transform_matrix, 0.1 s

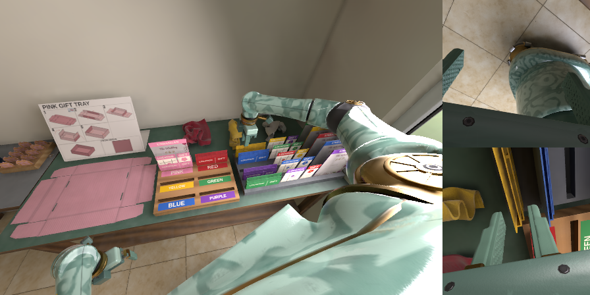R 474 -403 927, 0 0 -100, -93 37 0, 27. L 346 264 736, 0 0 -100, 0 -100 0, 110. Base. Head -32 48. Camera 113 -42 1433, 57 -35 -74, -53 -85 0
right matrix: -0.367 -0.930 0.003 0.474 -0.930 0.366 -0.002 -0.403 0.001 -0.004 -1.000 0.927; gripper: 0.027
left matrix: 1.000 0.000 0.000 0.346 0.000 -1.000 0.000 0.264 0.000 0.000 -1.000 0.736; gripper: 0.110
base: 0.000 0.000 0.000
head: -0.559 0.837

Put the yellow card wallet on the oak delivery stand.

right matrix: -0.367 -0.930 0.001 0.464 -0.930 0.367 -0.004 -0.434 0.003 -0.002 -1.000 0.921
